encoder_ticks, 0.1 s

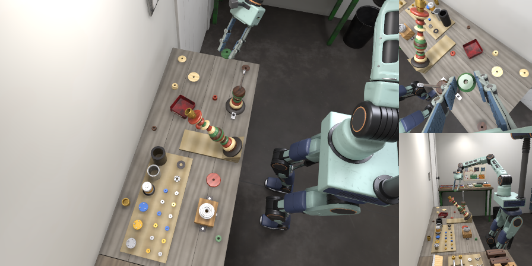R joints 85 56 67 86 -20 65 -82, 497 -271 268, 28 45 -85, 85 -52 0, 41. Torso joints 402. Base. Camera 443 466 1077, 9 -42 -91, -97 -23 1
3011,2688,2811,3027,1819,2790,1119,41,402,0,0,2048

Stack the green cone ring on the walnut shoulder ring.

3050,2649,2856,3065,1844,2840,1088,30,402,0,0,2048
